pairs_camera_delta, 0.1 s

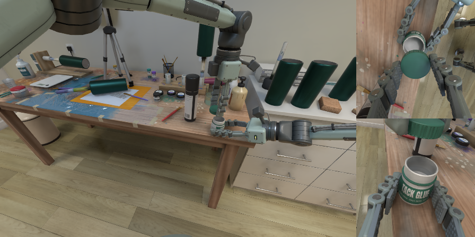R 157 34 551, -79 -3 61, 54 -50 68, 49. L 137 -41 493, -1 80 60, 15 60 -79, 47. Camera 1067, 0 -80 -60

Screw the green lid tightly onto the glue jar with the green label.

R: position x=+0 y=+0 z=+0 grip=-12 | L: position x=+6 y=+4 z=+4 grip=-10
